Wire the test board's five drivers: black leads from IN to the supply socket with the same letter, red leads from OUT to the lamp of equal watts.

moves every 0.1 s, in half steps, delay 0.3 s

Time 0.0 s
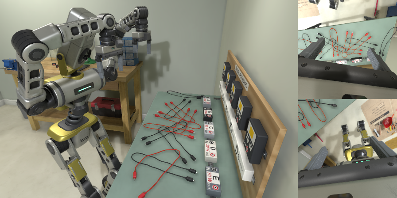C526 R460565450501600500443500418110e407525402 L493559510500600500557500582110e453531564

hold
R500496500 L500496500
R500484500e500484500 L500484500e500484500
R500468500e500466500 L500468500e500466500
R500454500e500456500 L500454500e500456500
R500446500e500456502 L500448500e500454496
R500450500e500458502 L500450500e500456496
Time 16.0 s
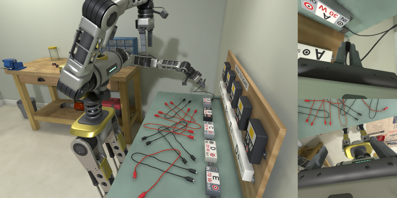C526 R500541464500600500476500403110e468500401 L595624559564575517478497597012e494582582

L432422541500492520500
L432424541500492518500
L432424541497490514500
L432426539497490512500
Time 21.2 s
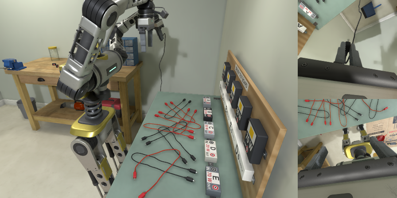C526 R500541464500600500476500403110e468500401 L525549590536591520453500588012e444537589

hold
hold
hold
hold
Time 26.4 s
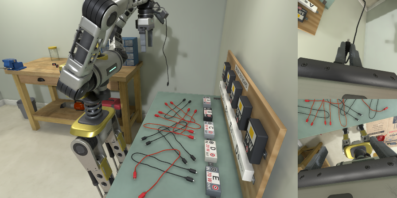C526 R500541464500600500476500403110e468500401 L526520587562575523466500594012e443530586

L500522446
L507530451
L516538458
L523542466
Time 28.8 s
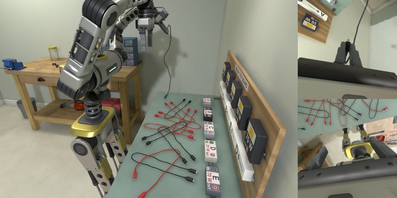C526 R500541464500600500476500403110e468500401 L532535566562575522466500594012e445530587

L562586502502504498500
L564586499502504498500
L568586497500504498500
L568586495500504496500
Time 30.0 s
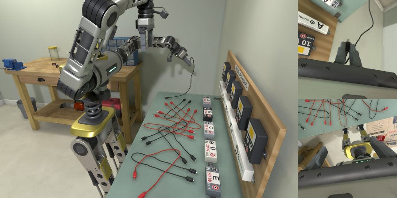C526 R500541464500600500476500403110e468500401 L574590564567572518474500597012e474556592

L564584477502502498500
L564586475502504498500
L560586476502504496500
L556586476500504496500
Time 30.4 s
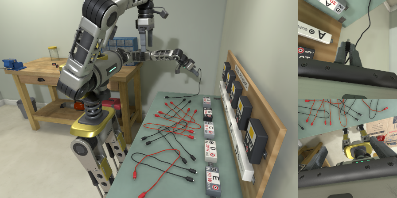C526 R500541464500600500476500403110e468500401 L588609559569570517477500597012e487578587

L546578479
L538568482502502498500
L529556487502502498500
L519542490
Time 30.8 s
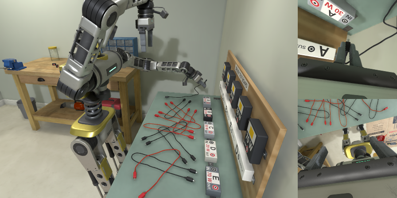C526 R500541464500600500476500403110e468500401 L600628553571569515480500598012e495592577

L508522495
hold
L500500502
hold
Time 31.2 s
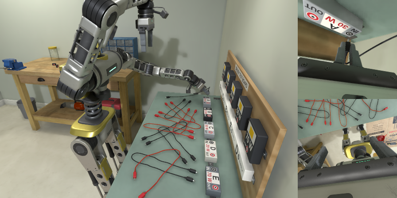C526 R500541464500600500476500403110e468500401 L606639550572568514481500598012e499599570

hold
hold
hold
hold
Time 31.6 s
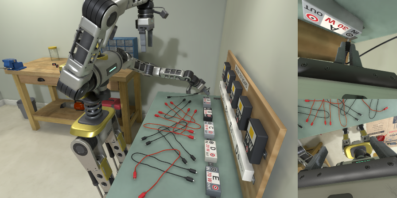C526 R500541464500600500476500403110e468500401 L606640550572568515481500598012e500599569

hold
hold
hold
hold
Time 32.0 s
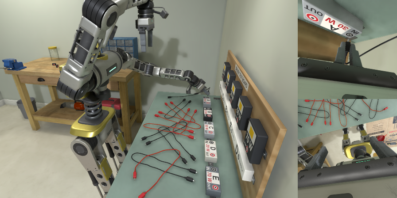C526 R500541464500600500476500403110e468500401 L606640550572568515481500598012e500599569

hold
L500506500
L500512500
L500514500
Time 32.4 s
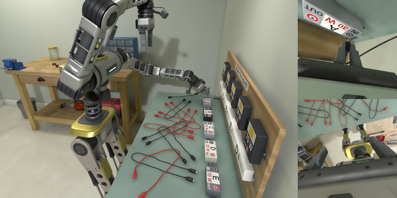C526 R500541464500600500476500403110e468500401 L606640550572568515481500598012e500599569

L500512500
L500512500
L500512500
L500512500498500502500
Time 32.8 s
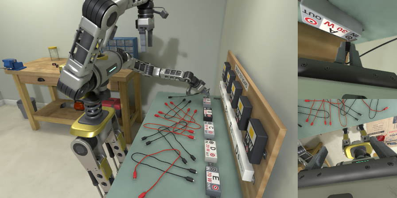C526 R500541464500600500476500403110e468500401 L606642550572568515481500598012e499600569

L500514500
L500512500
hold
hold
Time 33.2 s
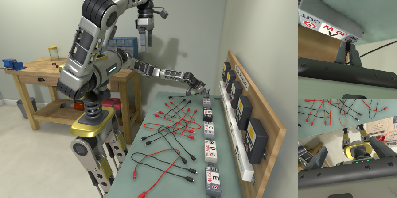C526 R500541464500600500476500403110e468500401 L606644550572568514480500598012e499601569

hold
L500512500
L500518500
L500524500
L500532500500500502500
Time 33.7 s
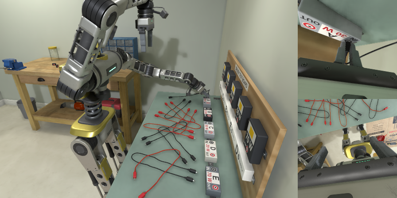C526 R500541464500600500476500403110e468500401 L606645550572568514481500598012e499601568

L500542500
L500548500
L500550500
L500546500
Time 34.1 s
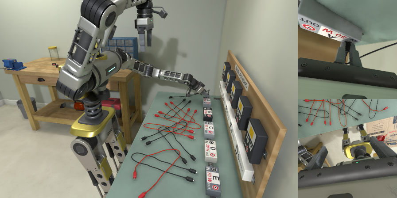C526 R499541464501600500476501403110e468500401 L606645550574566515480500598012e499601568

L500524500
L500502500
L500498500
hold
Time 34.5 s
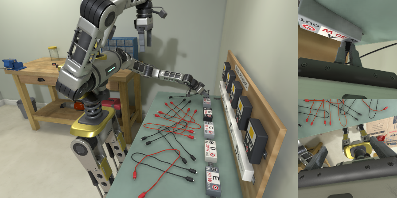C526 R499541464501600500476501403110e468500401 L606645550574566515480500598012e499602568

hold
hold
L500498500
hold
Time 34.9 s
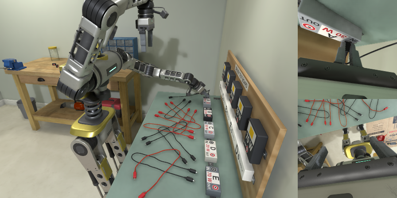C526 R500541464500600500476500403110e468500401 L606645550571569514480500598012e500601568

L500496500
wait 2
L500500500500500500504
L498504500500500500512
hold
L496500500
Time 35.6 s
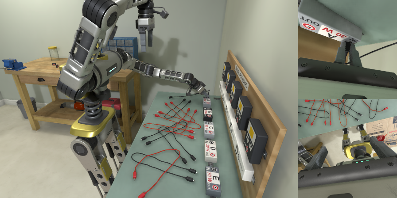C526 R500541464500600500476500403110e468500401 L606645550571569514481500598012e500600568

L478476496
L457454494
L447450495497500510500
L449456497494500523503
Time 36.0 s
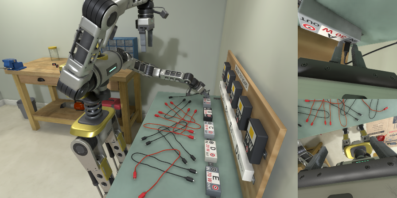C526 R500541464500600500476500403110e468500401 L605644550571569514480500598024e499600569

L458464500493500531500
L464470502492500535500
L466474503490500537500
L464476506490500537500
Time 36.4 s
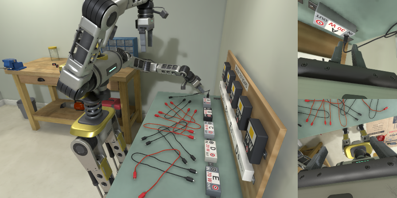C526 R500541464500600500476500403110e468500401 L593633550561578512480501598027e496592577

L465476510492500537500
L465476514492498537500
L464480518490498535500
L464482522490500535500
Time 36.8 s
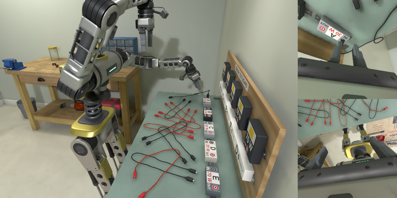C526 R500541464500600500476500403110e468500401 L586627551537593506480502598027e500588576

L463486528492498537500
L461492528492498537500
L458496526492498535500
L455500527492496535500e510480499
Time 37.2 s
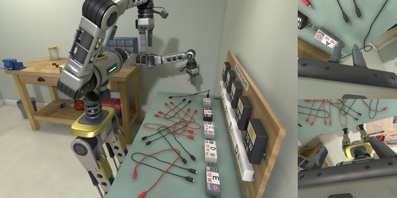C526 R500541464500600500476500403110e468500401 L579623555514599500479503598027e503585575

L453506527492496535500e506474503
L451508527492494535500e504476504
L448514525492494535500e504482502
L448520525492492535500e504486500
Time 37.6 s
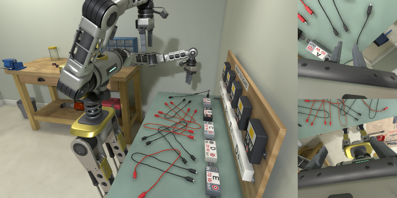C526 R500541464500600500476500403110e468500401 L568623562484598492475503597027e506581573

L448526523492492535500e506494495
L450534519492490535500e509496491
L455544515491490533500e520496484
L463550514491490531500e531500469
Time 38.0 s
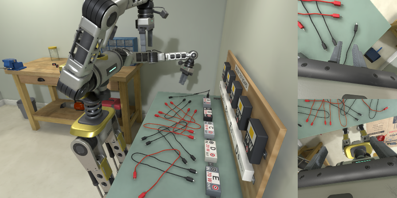C526 R500541464500600500476500403110e468500401 L558626567462591485470503595027e506578574

L475548509493492525500e538512456
L486540503496494517500e537518450
L494522503499496508500e523512466
hold
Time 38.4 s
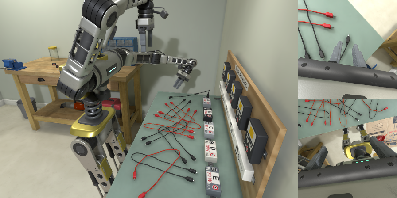C526 R500541464500600500476500403110e468500401 L549636570442578476462501593027e511577569

L500502502
L500502500
L496506498500502500500
L479526492500506500500
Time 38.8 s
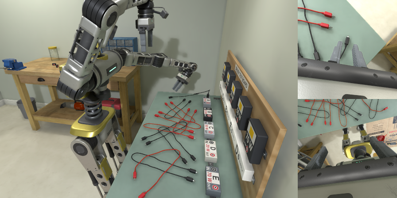C526 R500541464500600500476500403110e468500401 L548640570439574473460500592027e516580562

L462548484500510500500
L464550486500508500500
L479542492
L492530497
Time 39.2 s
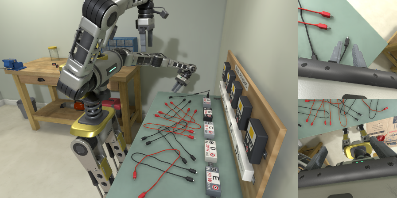C526 R500541464500600500476500403110e468500401 L544644569438574475463500593027e513580565

L496518498
L498508500
L500504500
hold
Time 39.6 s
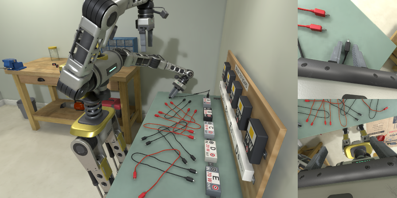C526 R500541464500600500476500403110e468500401 L540653567437574477465500594027e509584569

hold
L500500500500500500473
hold
hold
